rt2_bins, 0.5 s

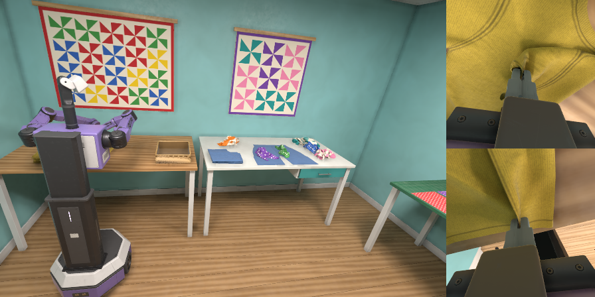R 294 40 41, 0 0 -100, -7 -100 0, 3. L 581 90 48, 0 0 -100, 48 -88 0, 4. Base. Camera -1315 -672 881, 90 -18 -39, -15 -98 9

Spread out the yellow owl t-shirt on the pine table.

0 128 130 128 128 128 128 201 128 128 128 128 128 128 239 128 128 128
